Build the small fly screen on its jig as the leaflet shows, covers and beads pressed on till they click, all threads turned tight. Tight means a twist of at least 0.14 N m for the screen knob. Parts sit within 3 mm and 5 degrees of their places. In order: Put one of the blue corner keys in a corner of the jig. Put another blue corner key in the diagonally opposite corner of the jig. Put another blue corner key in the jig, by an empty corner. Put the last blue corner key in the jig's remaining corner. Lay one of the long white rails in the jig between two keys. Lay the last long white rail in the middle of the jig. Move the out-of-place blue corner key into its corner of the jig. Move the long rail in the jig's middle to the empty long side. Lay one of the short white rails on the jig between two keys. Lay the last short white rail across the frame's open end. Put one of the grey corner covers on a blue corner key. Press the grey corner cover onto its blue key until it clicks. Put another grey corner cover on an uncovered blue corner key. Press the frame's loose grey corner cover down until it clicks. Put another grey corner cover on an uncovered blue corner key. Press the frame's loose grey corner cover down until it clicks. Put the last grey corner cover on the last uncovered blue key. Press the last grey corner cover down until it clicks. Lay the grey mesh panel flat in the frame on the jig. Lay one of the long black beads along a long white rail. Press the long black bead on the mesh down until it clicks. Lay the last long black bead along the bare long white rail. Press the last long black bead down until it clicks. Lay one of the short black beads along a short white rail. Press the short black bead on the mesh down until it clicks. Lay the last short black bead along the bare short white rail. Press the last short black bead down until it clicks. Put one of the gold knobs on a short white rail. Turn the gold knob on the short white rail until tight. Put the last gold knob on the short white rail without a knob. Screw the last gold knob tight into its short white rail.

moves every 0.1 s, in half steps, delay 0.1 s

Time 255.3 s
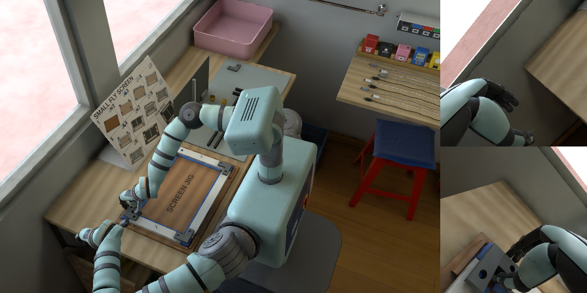C548 R417832472498600500410498544027t512518605i517557606m504559604e479741503 L396811423490599504590510458042t512488605i518434605m503434605e440756340

hold
Ri501500500
hold
Ri500499500
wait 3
R504494502
R504488502
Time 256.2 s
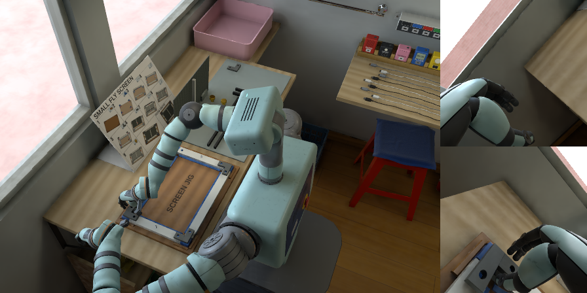C548 R417832472498600500410498544032t512517605i518562606m504561605e479741503 L396811423490599504590510458042t512488605i518434605m503434605e440756340

R502482500
R502478500
R504480500t500503500i500496500m500498500
R504486494t500505500i500494500m500496500
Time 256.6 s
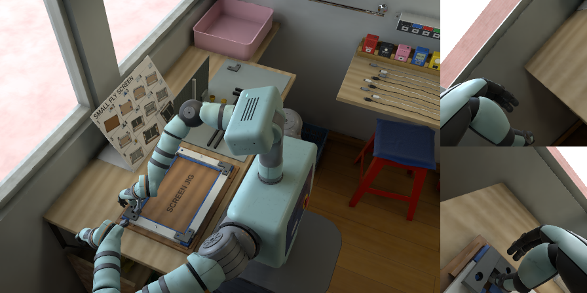C548 R417829472498600500410498544032t512517605i518562606m504561605e480739504 L396811423490599504590510458042t512488605i518434605m503434605e440756340

R502494488500500498500t500505500i500494500m500496500
R502498486t500505500i500494500m500496500
R502498486t500505500i500494500m500496500
R502498484500500498500t500504500i500494500m500496500
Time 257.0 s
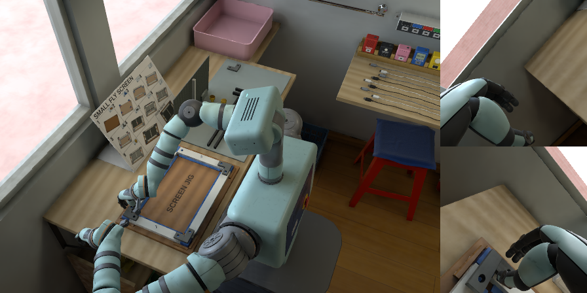C548 R417828470499600500410499544022t512521605i518556606m504558605e479739503 L396811423490599504590510458042t512488605i518434605m503434605e440756340

R502498486t500504500i500494500m500496500
R502498492t500505500i500494500m500495500
Rt500505500i500493500m500495500
Rt500505500i500494499m500495500
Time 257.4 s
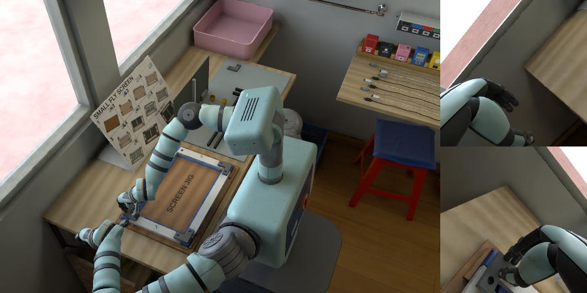C548 R416828467500600500410500544010t513527605i518548606m504552605e479739501 L396811423490599504590510458042t512488605i518434605m503434605e440756340

Rt500505500i500495499m500495500
Rt500505500m500495500
R504502500t500505500m500495500
R504508500t500502500m499500500
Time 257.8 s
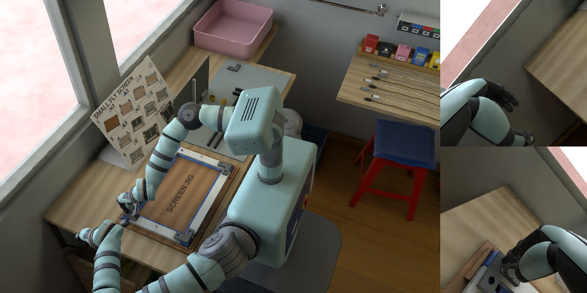C548 R416828467500600500410500544000t513533605i518542606m504546605e479739501 L396811423490599504590510458042t512488605i518434605m503434605e440756340

R502510502t501507497i499495498m500498499
R504512502t501513495i499491497m500497498
R504516502t502518492i499488495m500494497
R500516502t502517493m500496498
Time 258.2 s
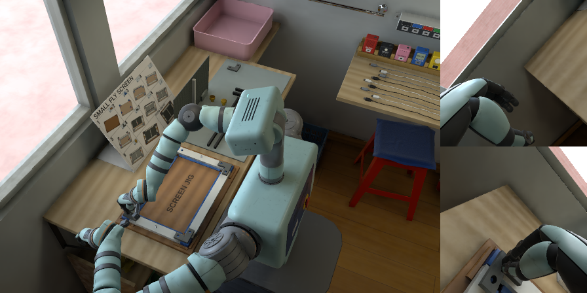C548 R417829467500600500410500544000t512535604i518542605m504543604e479741500 L396811423490599504590511458042t512488605i518434605m503434605e440756340

hold
R498514506i496494497
hold
hold
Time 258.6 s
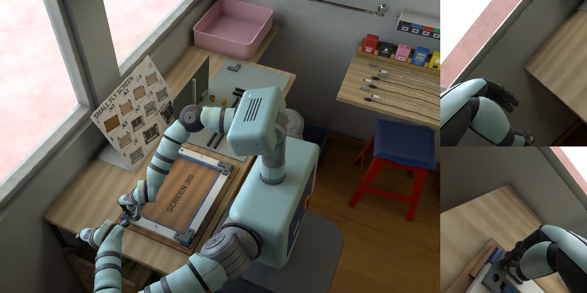C548 R417830466500600500410500544000t511537603i519537604m503542604e479741500 L396811423490599504590511458042t512488605i518434605m503434605e440757340

R506476514i499493497
R516456530500504500500i500494497
R534460554500514500500t504504498i500501500m500502500
R552474578500526500500t502488501i499514502m500512501e516458548
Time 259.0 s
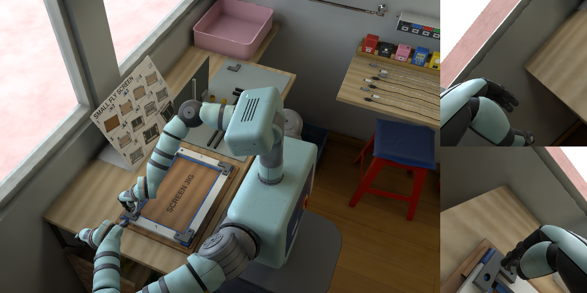C548 R418826469500600500411501545000t511540603i519537604m503543604e479737504 L395812423491599504590510458042t512488605i518434605m503434605e440757340

R560484588500532502500t502477502i501523503m499519501
R560492592502534500500t502476502i502522502m500517501
R558498594502534498500i500516500
R558502594500534498500i499507499
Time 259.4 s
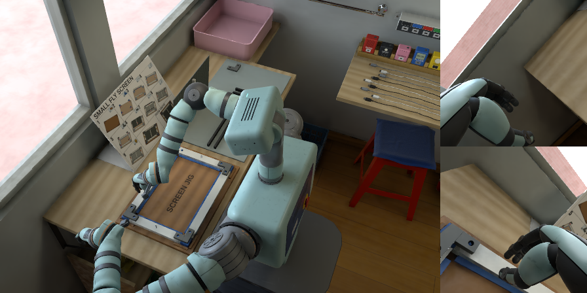C548 R429822487499600500422500563023t512522605i519556607m503560606e484729515 L396811423490599504590511458042t512488605i518434605m503434605e440756340

R558500594500532500500
R558500594500532500500
R558500594502534498500e544504562
R560500594502534498500e548510562
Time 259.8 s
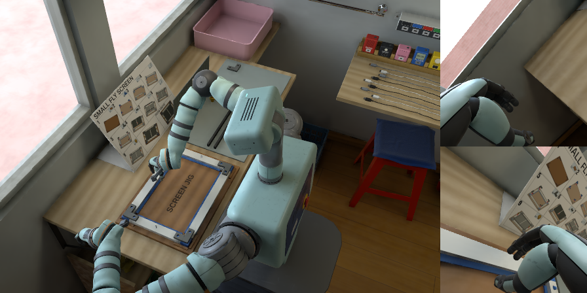C548 R442823507499600499440500580036t512515604i518563606m503564606e492726528 L396811423491599504590510458042t512488605i518434605m503434605e440756340

R560500594500532500500e556512562
R558500594500532500500e558508556
R558500594502534500500e556502548
R558500590502532498500
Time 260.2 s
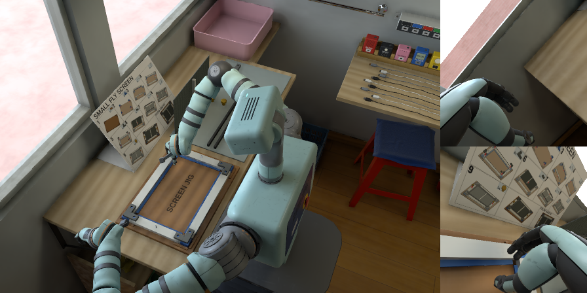C548 R454823528499600499462500593036t512515604i518563606m503564606e504728542 L396811423490599504590510458042t512488605i518434605m503434605e440756340

R556500590500532498500e562510544
R556498592500532500500
R558500592502532500500
R556498590502532500500
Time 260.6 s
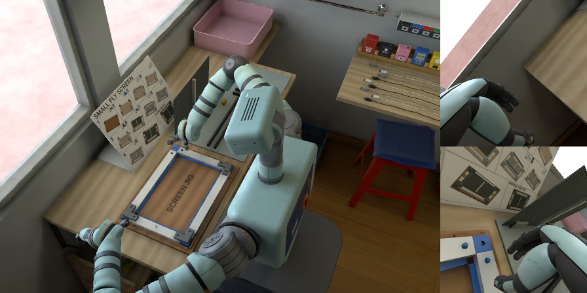C548 R467824548500600499486500599036t512515604i518563606m503564606e518729551 L396811423491599504590510458042t512488605i518434605m503434605e440756340

R556500590500534500500
R556498592500534500500
R556498592500532500500
R556500590502530500500
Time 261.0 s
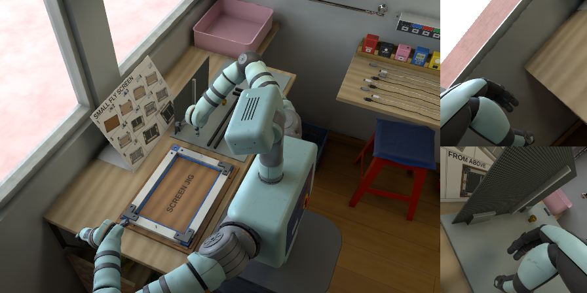C548 R479824569500600499512501599036t512515604i518563606m503564606e529729556 L396811423490599504590510458042t512488605i518434605m503434605e440756340

R554500586502530500500
R552498580502530500500e518500504
R544496568500526500500
R534498552500518500500
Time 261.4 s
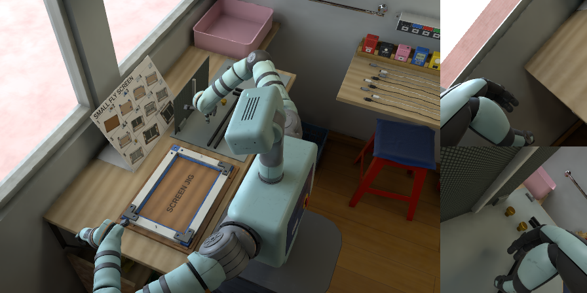C548 R491825588499600500535500594036t512515604i518563606m503564606e537729558 L396811423490599504590510458042t512488605i518434605m503434605e440756340

R520498528502510500500
hold
hold
hold
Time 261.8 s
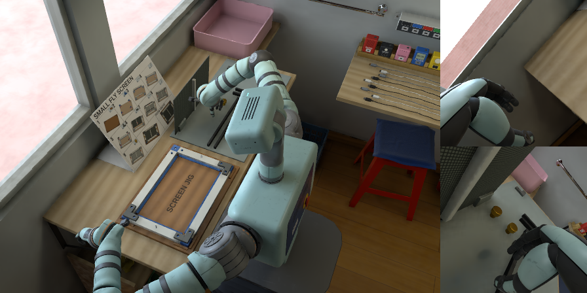C548 R496825596499600500543500590036t512515604i518563606m503564606e538730559 L396811423490599504590510458042t512488605i518434605m503434605e440756340

hold
hold
R500496496
hold
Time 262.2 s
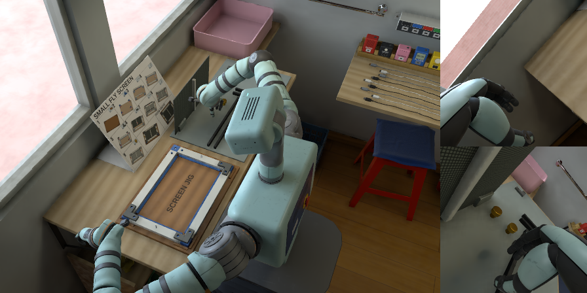C548 R495825595500600500543500590036t512515604i518563606m503564606e538730559 L396811423490599504590510458042t512488605i518434605m503434605e440756340

R500498496
hold
R502496498
hold
B500495500
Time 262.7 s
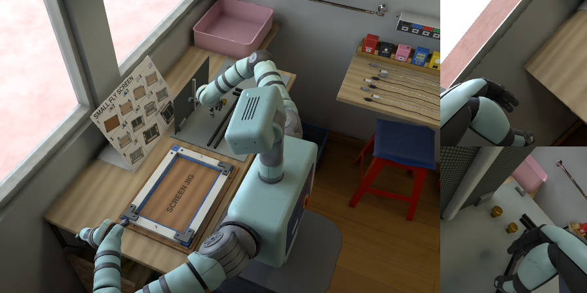C548 R495825595499600500543500590036t512515604i518563606m503564606e538730558 L396811423490599504590510458042t512488605i518434605m503434605e440756340

B500487500
B500477500
B500467500
B500458500
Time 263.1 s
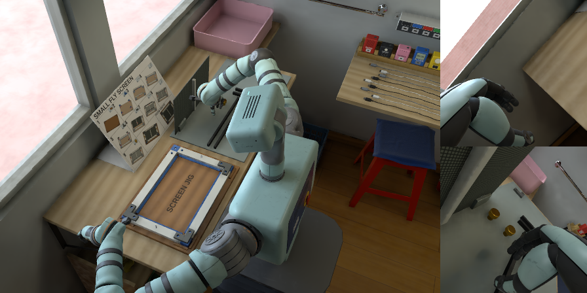C548 R497824599500600501543499590036t512515604i518563606m503564606e540730563 L397812427491599505590510458042t512488605i518434605m503434605e442756345

B500450500
B500444499
B500439499
B501436500
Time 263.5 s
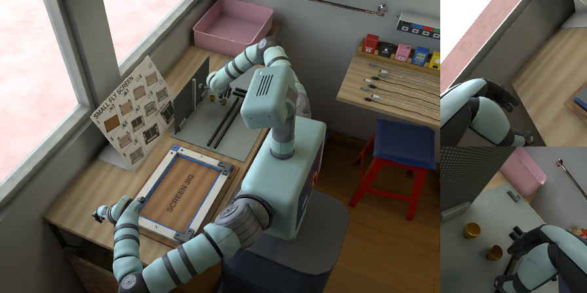C548 R507825619500600500543500590036t512515604i518563606m503564606e549730583 L407811447490599504590510458042t512488605i518434605m503434605e451756364

B501434500
B500433500
B500434500
B500436499
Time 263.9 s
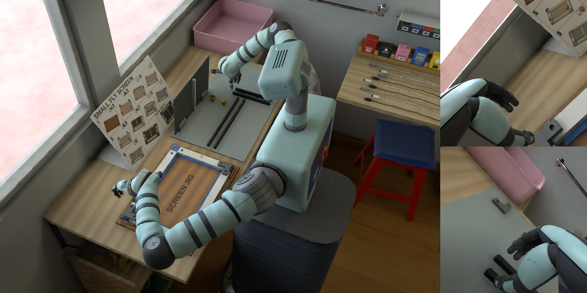C548 R517825642500600500543500590036t512515604i518563606m503564606e561730609 L417811470490599504590510458042t512488605i518434605m503434605e463756391

B500441499
B500446500
B500453500
B500461500
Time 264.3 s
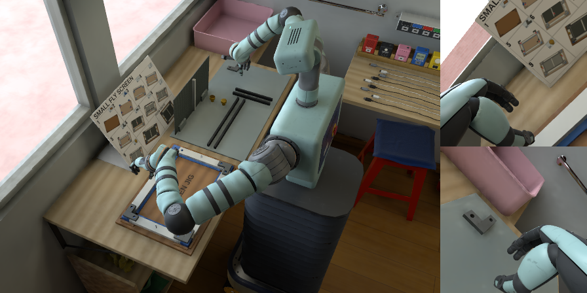C548 R530825670499600500543500590036t512515604i518563606m503564606e573730633 L430811499490599504590510458042t512488605i518434605m503434605e474756415

B500471500
B500480500
B500490500
hold
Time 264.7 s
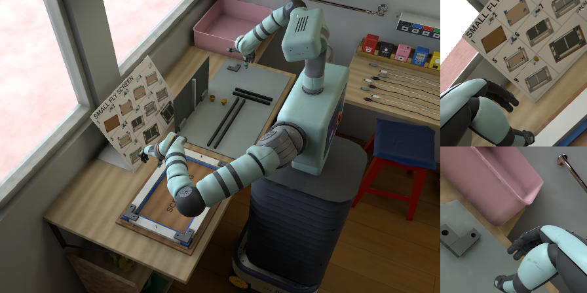C548 R536825682499600500543500590036t512515604i518563606m503564606e578730645 L436811510490599504590510458042t512488605i518434605m503434605e480756427

hold
R478496504 B500500500
R456500516
R438502524500498500500
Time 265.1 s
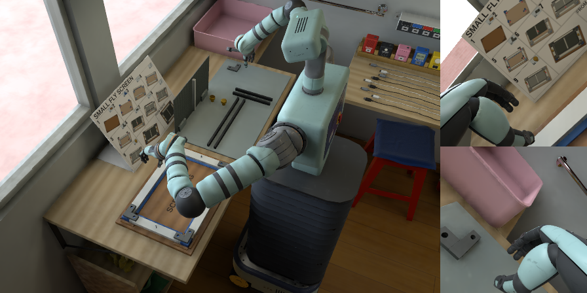C548 R535824683500600500543500590036t512515604i518563606m503564606e577731646 L436811511490599504590510458042t512488605i518434605m503434605e480756428

R426502528
R428504524
R438506516502498500500
R460514510
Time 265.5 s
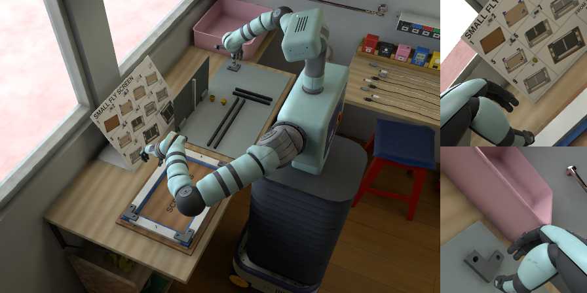C548 R519826689500600500542500591036t512515604i518563606m503564606e565738642 L436811512490599504590510458042t512488605i518434605m503434605e480756428

R480520506
R492512502
hold
R502496500500500500500
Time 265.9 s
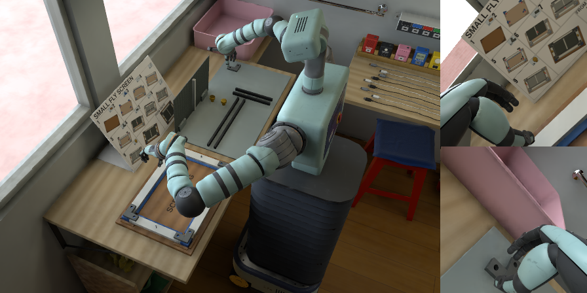C548 R513830691500600500542500591036t512515604i518563606m503564606e559745639 L436811511490599504590510458042t512488605i518434605m503434605e480756428

hold
hold
R504518500
R504538502
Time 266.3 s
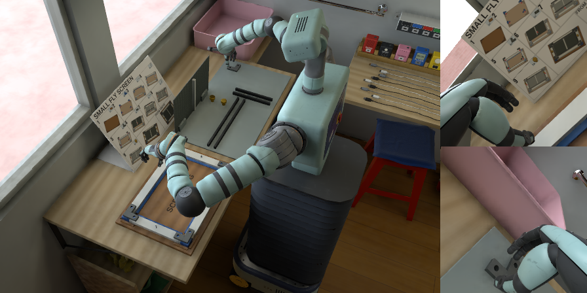C548 R513830691500600500542500591036t512515604i518563606m503564606e558745639 L436811511490599504590510458042t512488605i518434605m503434605e480756428

R504538500
R502528498
R502514498
hold
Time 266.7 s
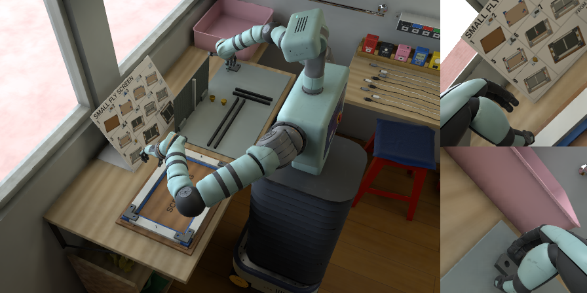C548 R513838691501600500542500591036t512515604i518563606m503564606e556752637 L436811511490599504590510458042t512488605i518434605m503434605e480756428

hold
Ri499501500m501500500
Rt501503500i499497500m500497500
Rt501505500i500494500m500495500
Rm500495500
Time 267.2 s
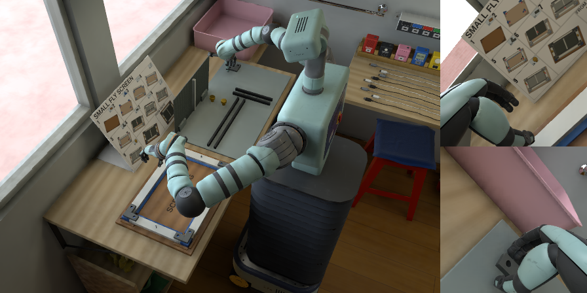C548 R513838691500600501542499591036t512515604i518563606m503563605e556752637 L436811511490599504590510458042t512488605i518434605m503434605e480756428

Rt500505500i500493500m500494500
Rt500504500i500493499m500495500
Rt500504500i500492499m500495500
Rt500504500i500491499m500494500
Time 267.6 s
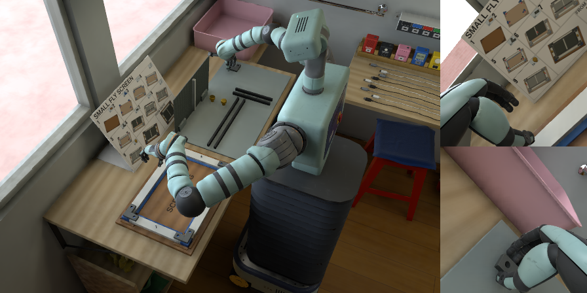C548 R513838692500600501542499591025t513521604i518560606m503556606e556752637 L436811511490599504590510458042t512488605i518434605m503434605e480756428

Rt500504500m500494500
Rt500499500i499493500m500499500
Rt500503499i499498499m500497499
Rt501510498i499495498m500496498
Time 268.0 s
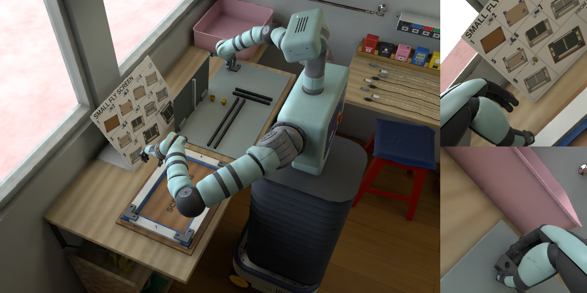C548 R513838692501600501542499591020t513521605i518553606m503554606e556752637 L436811511490599504590510458042t512488605i518434605m503434605e480756428

Rt501516496i500492497m500494498
R502496496t502518495i500490497m501494498
R502474496500498500500m501493498
R502450494500494500500e512452514
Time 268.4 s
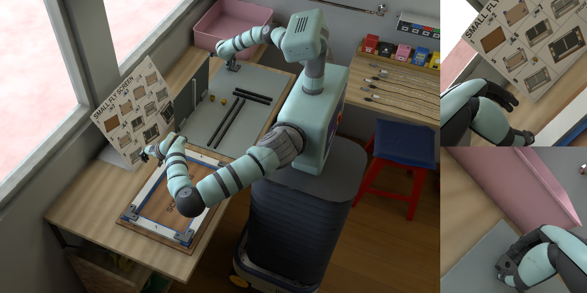C548 R513838691500600500542500591017t513523604i518553605m503553606e556752637 L436811511490599504590510458042t512488605i518434605m503434605e480756428

R502442478500482500500t501516495i499489496m500493497e524436520
R502448458500470500500e534434520
R500462444500464500500e534446516
R500474436498462500500e530458512
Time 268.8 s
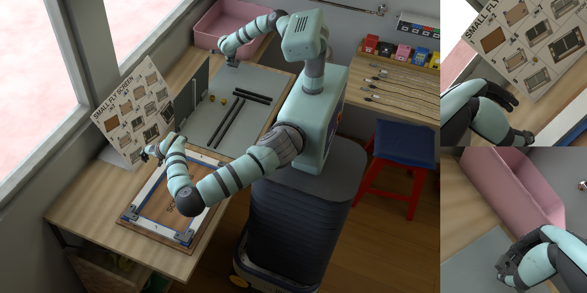C548 R513827685500600501526499597017t513523604i518552605m503552605e562739641 L436811511490599504590510458042t512488605i518434605m503434605e480756428

R500486434498462500500e524468508
R498492434500462500500e520480506
R498496432500462500500e514486504
R498496432498464500500e514490504
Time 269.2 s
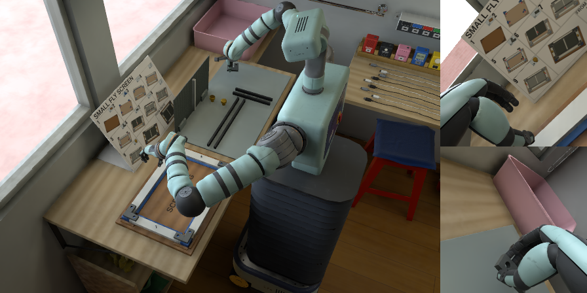C548 R512825671500600501497499600017t513523604i518552605m503552605e568731643 L436811511490599504590510458042t512488605i518434605m503434605e480756428

R498494432498464500500e514492504
R498496432500462500500e508494502
R498496432500462500500
R498496434498464500500
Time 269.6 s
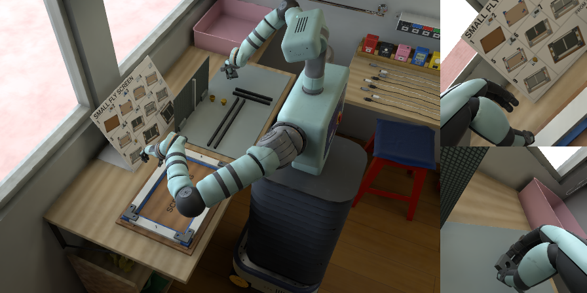C548 R511824656500600501469499595017t513523604i518552605m503552605e571729644 L436811511490599504590510458042t512488605i518434605m503434605e480756428

R500498434498464500500
R500496432500462500500
R500496432500462500500
R498496434498464500500
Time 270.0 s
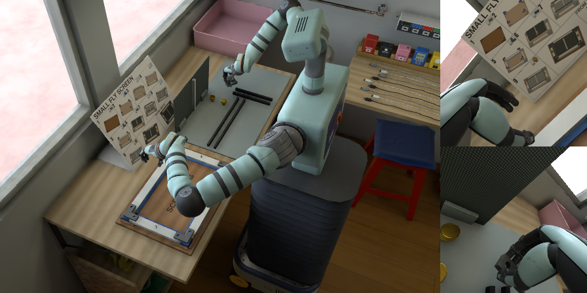C548 R511824643499600501446499584017t513523604i518552605m503552605e573729645 L436811511490599504590510458042t512488605i518434605m503434605e480756428

R498496434498464500500e492496498
R498496432500464500500
R498496432500462500500i500491497
R494494434500462500500
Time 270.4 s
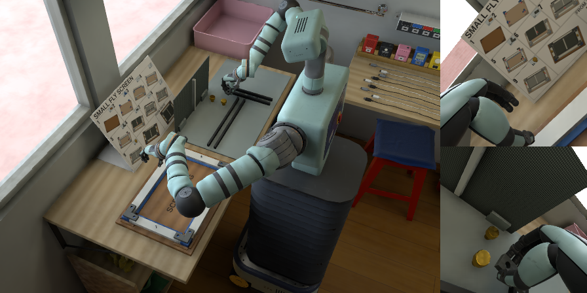C548 R510824626500600501423499563017t513523604i518552605m503552605e572729644 L436811511490599504590510458042t512488605i518434605m503434605e480757428

R492496436498464500500
R490496436498464500500e474502490
R484496436500462502500e468498488
R478496436500462502500
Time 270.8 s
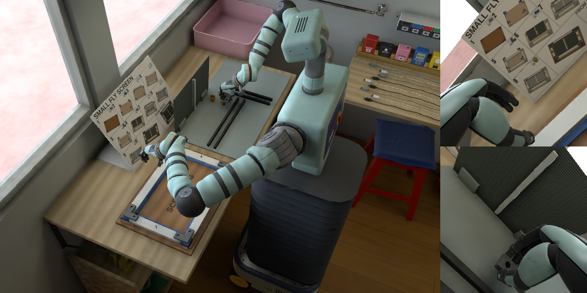C548 R507823612499600501408499539017t513523604i518552605m503552605e568729643 L436811511490599504590510458042t512488605i518434605m503434605e480756428

R476496438498464500500
R472496442498464500500
R466496444500462500500
R464494444500462500500e452492472
